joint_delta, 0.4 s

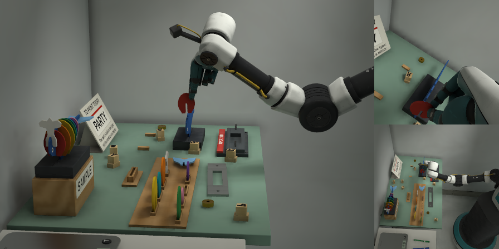R joints 53 27 77 -22 -111 80, 533 -546 968, 21 -11 -97, -26 -96 5, 0, tips 15 40 124, 16 55 125, 7 45 63, -10 42 57, -22 41 51. Torso joints 258. Base. Camera 1030 1003 1326, -29 -92 -26, -95 30 0

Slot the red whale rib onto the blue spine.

R521523403480506594501t501508497i501493498m500500500r500500500l500500500 B500500500
